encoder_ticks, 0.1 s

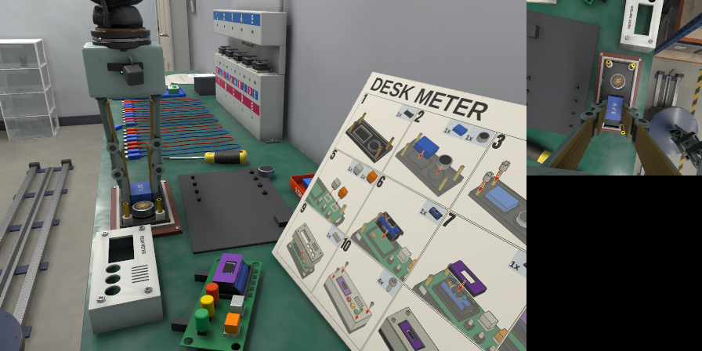R joints -23 40 114 0 26 62, 675 269 48, 0 0 -100, -63 -77 0, 35. Torso joints 146. Base. Camera 1214 -178 346, -48 79 -40, 85 52 1
1791,2506,3346,2052,2340,2749,35,146,0,0,2048

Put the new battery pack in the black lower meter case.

1791,2511,3347,2052,2334,2749,31,146,0,0,2048
